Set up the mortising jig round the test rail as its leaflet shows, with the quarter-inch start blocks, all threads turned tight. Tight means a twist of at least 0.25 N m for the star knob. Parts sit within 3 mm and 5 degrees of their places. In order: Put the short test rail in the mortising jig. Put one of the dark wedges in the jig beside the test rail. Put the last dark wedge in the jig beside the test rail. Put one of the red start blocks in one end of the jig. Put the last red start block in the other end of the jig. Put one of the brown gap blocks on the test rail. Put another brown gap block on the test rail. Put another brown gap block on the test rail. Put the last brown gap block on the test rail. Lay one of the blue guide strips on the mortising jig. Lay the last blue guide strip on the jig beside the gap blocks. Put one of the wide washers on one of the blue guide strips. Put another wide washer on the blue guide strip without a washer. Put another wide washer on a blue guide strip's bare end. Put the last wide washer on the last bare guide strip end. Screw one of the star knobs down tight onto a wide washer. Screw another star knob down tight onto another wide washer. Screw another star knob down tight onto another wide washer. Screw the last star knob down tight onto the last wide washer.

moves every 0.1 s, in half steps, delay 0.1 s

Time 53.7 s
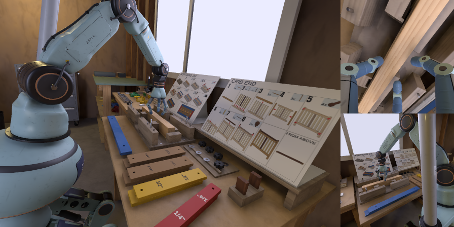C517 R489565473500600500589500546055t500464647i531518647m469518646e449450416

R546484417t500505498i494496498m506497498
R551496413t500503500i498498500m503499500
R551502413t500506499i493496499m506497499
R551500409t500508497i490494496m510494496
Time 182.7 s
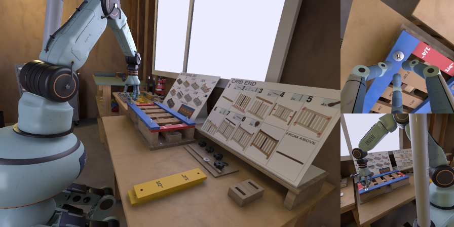C517 R446554501500600501589499546021t500481646i516509647m484509647e430445428

R570502422498496500500
R572506420498496500500
R572506418498496500500
R572506418498496498500
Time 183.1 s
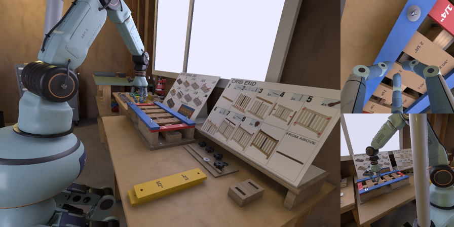C517 R461554483500600501587500548021t500481646i516509647m484509647e434440418

R572506420498496498500
R570508422500496500500
R570508422500496500500
R570506422498494498500
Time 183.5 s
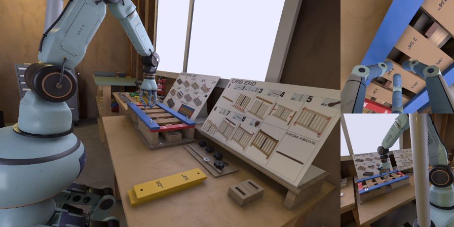C517 R477555465500600501586499551021t500481646i516509647m484509647e437438410

R572506422
R572506422498496498500
R572508422498496500500
R572508420498496500500
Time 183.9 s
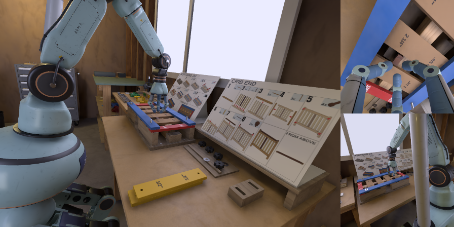C517 R493557447500600501584499554021t500481646i516509647m484509647e441438405

R572508420498496498500
R572506422500496498500
R572506422500496498500
R572508420498496498500
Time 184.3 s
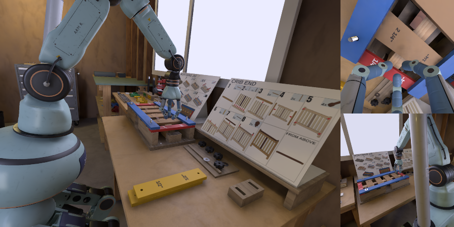C517 R509558429500600501582499557021t500481646i516509647m484509647e448440401

R572510420498496498500
R572518422498494500500
R570528424
R568540426498496498500
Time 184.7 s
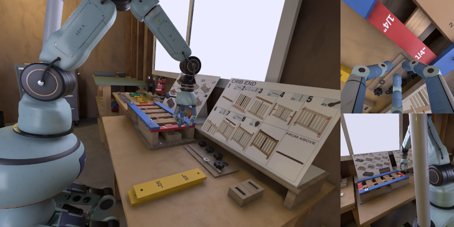C517 R524561412500600501580499560021t500481646i516509647m484509647e457445397

R564546430498496498500
R564550430500496498500
R562548434500496498500
R550540445
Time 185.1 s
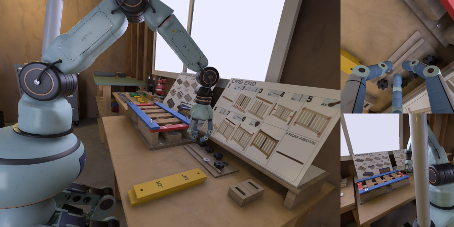C517 R539570395500600501578499563021t500481646i516509647m484509647e470455392

R537530461498498498500
R521516479
hold
hold
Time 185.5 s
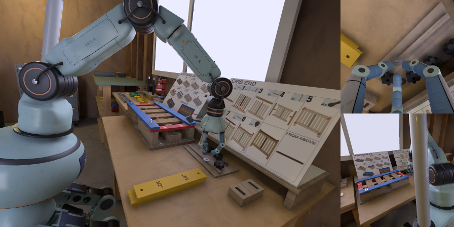C517 R547577386500600500577500564021t500481646i516509647m484509647e477463388

hold
R500520502
R498536500
R500534500
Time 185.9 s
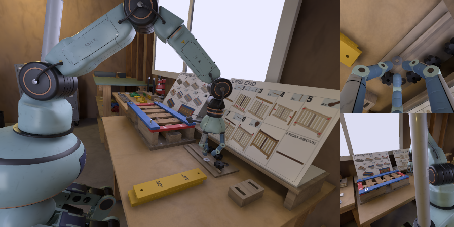C517 R547578386501600500577499564021t500481646i516509647m484509647e478463388

R500522500
R498512500
R500504500
hold
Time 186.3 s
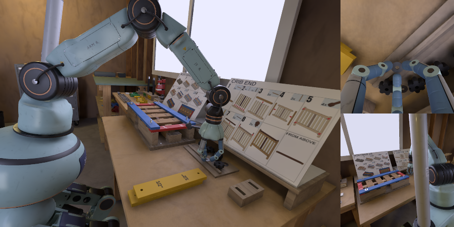C517 R547584386501600500577499564021t500481646i516509646m484509647e480466388

Rt500504500i496498500m504498500
Ri496498500
Rt500504500i496498500m505498500
Rt500504500i496498500m505498500
Rt500504500i496498500m505497500
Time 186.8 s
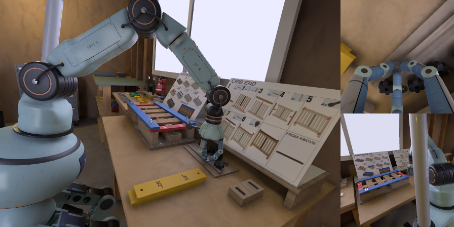C517 R547584386501600500577499564014t500485646i513508647m487507647e480466388

Rt500504500i495497500m505497500
Rt500501500i498499499m502499499
Rt500503498i494497496m506497496
R498502500t500505497i492495495m508495495
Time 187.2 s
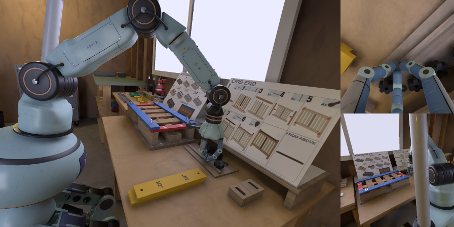C517 R547583386501600500577499564010t500487647i512507648m489506648e480466388

R498494500
R500486500
hold
hold
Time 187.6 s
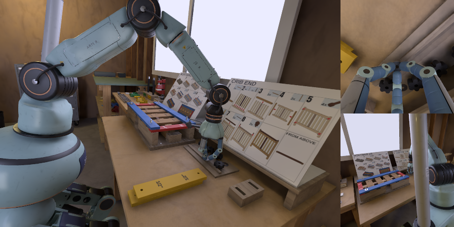C517 R547582386501600500577499564010t500487647i512506647m489506647e479465388

R500500500
hold
R500496500
R500478502
R498458506
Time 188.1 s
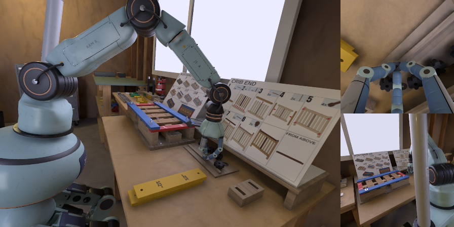C517 R547581386501600500577499564010t500487647i512506647m489506647e479465388

R493452526
R487456548
R482456566
R480456575
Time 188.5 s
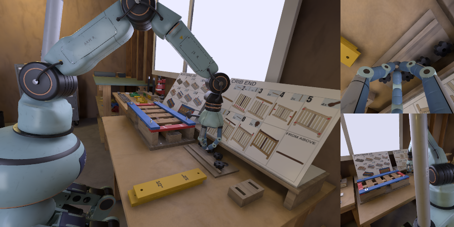C517 R545572392501600500577499564010t500487647i512506647m489506647e474459390

R478454581
R478452583
R478452583
R478456583
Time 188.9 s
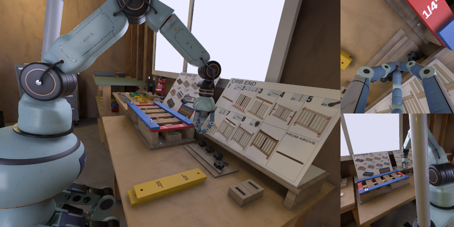C517 R541562409501600500577499564010t500487647i512506647m489506647e467454397

R476462581
R473470585
R471484585
R472498581
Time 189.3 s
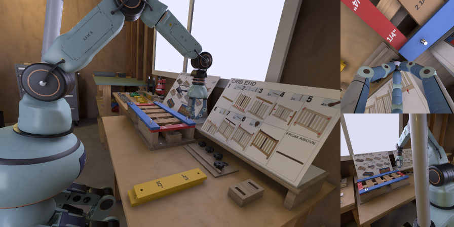C517 R535553428501600500577499564010t500487647i512506647m489506647e462451403

R478510563
R485516542
R493510520
hold
